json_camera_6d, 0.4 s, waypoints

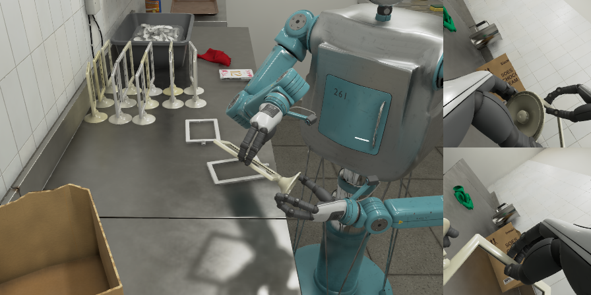R 59 25 996, -45 88 16, -35 -1 -93, 9, tips 15 34 124, 24 58 125, 7 59 125. L 162 95 1016, -80 -54 28, 54 -43 72, 86, tips 15 6 124, 21 -100 126, 4 -91 126. Camera 767, 1 -85 -52
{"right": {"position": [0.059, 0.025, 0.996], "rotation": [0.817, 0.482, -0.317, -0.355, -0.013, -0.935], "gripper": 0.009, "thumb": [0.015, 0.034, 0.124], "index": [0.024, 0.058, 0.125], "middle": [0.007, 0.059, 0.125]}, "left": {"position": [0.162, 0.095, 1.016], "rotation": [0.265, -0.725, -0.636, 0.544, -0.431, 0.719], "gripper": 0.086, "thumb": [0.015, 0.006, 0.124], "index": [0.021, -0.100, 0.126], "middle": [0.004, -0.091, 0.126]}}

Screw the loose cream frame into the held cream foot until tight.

{"right": {"position": [0.059, 0.024, 0.995], "rotation": [0.817, 0.481, -0.318, -0.355, -0.013, -0.935], "gripper": 0.000, "thumb": [0.017, 0.051, 0.118], "index": [0.023, 0.050, 0.122], "middle": [0.006, 0.052, 0.122]}, "left": {"position": [0.162, 0.095, 1.016], "rotation": [0.264, -0.727, -0.634, 0.544, -0.431, 0.720], "gripper": 0.068, "thumb": [0.015, -0.009, 0.126], "index": [0.021, -0.096, 0.127], "middle": [0.004, -0.089, 0.126]}}
